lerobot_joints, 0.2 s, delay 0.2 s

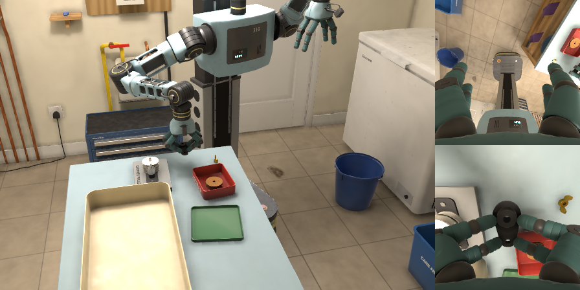R joints -38 63 36 126 70 -98 -51, 320 -422 69, 0 0 -100, 37 93 0, 24, tips 19 -21 109, 19 19 109, -19 16 109, -19 -15 109. L joints 142 -4 -125 51 -29 101 -47, 475 2 421, 0 0 -100, 0 -100 0, 112, tips 19 66 131, 19 -66 131, -19 -66 131, -19 66 131. Torso joints 669. Base. Camera 1440 -1035 859, -71 48 -52, 56 83 0
{"right_j1.pos": -38.3, "right_j2.pos": 63.1, "right_j3.pos": 36.4, "right_j4.pos": 125.7, "right_j5.pos": 70.0, "right_j6.pos": -97.6, "right_j7.pos": -50.6, "right_grip.pos": 21, "right_thumb_x.pos": 18.6, "right_thumb_y.pos": -20.5, "right_thumb_z.pos": 108.5, "right_index_x.pos": 18.6, "right_index_y.pos": 19.4, "right_index_z.pos": 108.7, "right_middle_x.pos": -18.6, "right_middle_y.pos": 15.8, "right_middle_z.pos": 108.8, "right_ring_x.pos": -18.6, "right_ring_y.pos": -15.4, "right_ring_z.pos": 109.0, "left_j1.pos": 142.2, "left_j2.pos": -3.6, "left_j3.pos": -125.3, "left_j4.pos": 51.4, "left_j5.pos": -28.7, "left_j6.pos": 100.7, "left_j7.pos": -46.6, "left_grip.pos": 100, "left_thumb_x.pos": 18.5, "left_thumb_y.pos": 66.1, "left_thumb_z.pos": 131.0, "left_index_x.pos": 18.6, "left_index_y.pos": -66.1, "left_index_z.pos": 131.0, "left_middle_x.pos": -18.6, "left_middle_y.pos": -66.1, "left_middle_z.pos": 131.0, "left_ring_x.pos": -18.6, "left_ring_y.pos": 66.1, "left_ring_z.pos": 131.0, "t1.pos": 668.9, "forward.pos": 0.0, "left.pos": 0.0, "turn_left.pos": 0.0}

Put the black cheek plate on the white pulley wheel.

{"right_j1.pos": -38.7, "right_j2.pos": 62.1, "right_j3.pos": 46.7, "right_j4.pos": 110.9, "right_j5.pos": 71.1, "right_j6.pos": -101.5, "right_j7.pos": -67.3, "right_grip.pos": 8, "right_thumb_x.pos": 18.6, "right_thumb_y.pos": -14.1, "right_thumb_z.pos": 105.0, "right_index_x.pos": 18.6, "right_index_y.pos": 7.9, "right_index_z.pos": 101.3, "right_middle_x.pos": -18.6, "right_middle_y.pos": 5.4, "right_middle_z.pos": 101.3, "right_ring_x.pos": -18.6, "right_ring_y.pos": -3.9, "right_ring_z.pos": 101.4, "left_j1.pos": 142.2, "left_j2.pos": -3.6, "left_j3.pos": -125.3, "left_j4.pos": 51.3, "left_j5.pos": -28.7, "left_j6.pos": 100.7, "left_j7.pos": -46.6, "left_grip.pos": 100, "left_thumb_x.pos": 18.6, "left_thumb_y.pos": 66.1, "left_thumb_z.pos": 131.0, "left_index_x.pos": 18.6, "left_index_y.pos": -66.1, "left_index_z.pos": 131.0, "left_middle_x.pos": -18.6, "left_middle_y.pos": -66.1, "left_middle_z.pos": 131.0, "left_ring_x.pos": -18.6, "left_ring_y.pos": 66.1, "left_ring_z.pos": 131.0, "t1.pos": 668.4, "forward.pos": 0.0, "left.pos": 0.0, "turn_left.pos": 0.0}
